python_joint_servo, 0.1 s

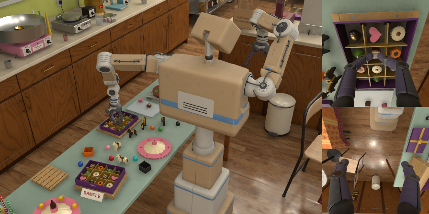R joints 137 7 -113 81 -84 48 67, 385 -139 426, 0 0 -100, 0 100 0, 126, tips 0 -74 146, 0 74 147. L joints 77 125 -133 106 -36 -5 -24, -25 589 41, 0 0 -100, 0 100 0, 9, tips 0 13 146, 0 -12 146. Torso joints 631. Base. Camera -1415 -617 1298, 71 45 -54, 52 -85 -3
right.servo_j([2.398, 0.123, -1.965, 1.422, -1.469, 0.844, 1.174])
right.gripper.move(0.126)
right.move_thumb(0.000, -0.074, 0.146)
right.move_index(0.000, 0.074, 0.147)
left.servo_j([1.337, 2.174, -2.314, 1.844, -0.630, -0.090, -0.424])
left.gripper.move(0.009)
left.move_thumb(0.000, 0.013, 0.146)
left.move_index(0.000, -0.012, 0.146)
torso.move(0.631)
base.move(0.000, 0.000, 0.000)

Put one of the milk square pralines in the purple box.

left.servo_j([1.321, 2.182, -2.288, 1.858, -0.641, -0.088, -0.420])
left.gripper.move(0.014)
left.move_thumb(0.000, 0.015, 0.146)
left.move_index(0.000, -0.015, 0.146)
